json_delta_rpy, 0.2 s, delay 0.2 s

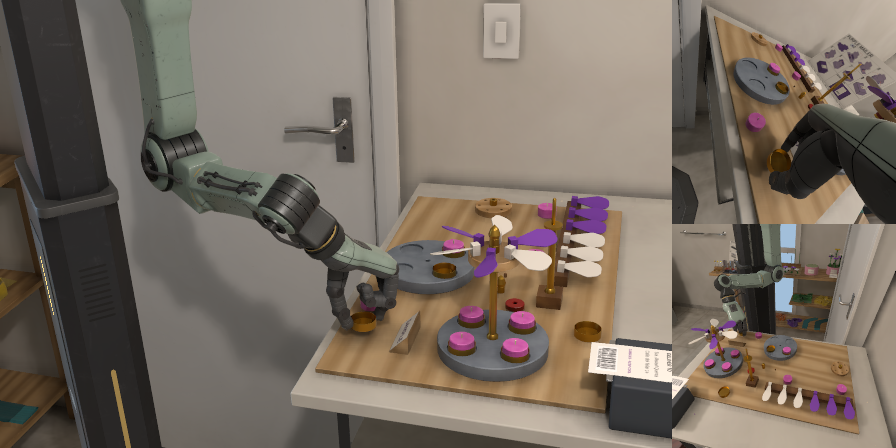R 263 -279 896, -2 1 -100, 100 -2 -2, 21, tips 19 28 148, 20 84 150, 8 52 85, -13 48 76. Base. Camera -269 -1365 1622, 38 83 -42, 90 -44 -6

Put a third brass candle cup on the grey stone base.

{"arm": {"position": {"x": 33.1, "y": 24.7, "z": 3.9}, "rotation": {"roll": 1.5, "pitch": 0.0, "yaw": 6.1}, "grip": 0.05, "middle": {"middle_x": 0.0, "middle_y": 0.1, "middle_z": -2.7}, "ring": {"ring_x": 0.0, "ring_y": 1.2, "ring_z": -1.9}}}
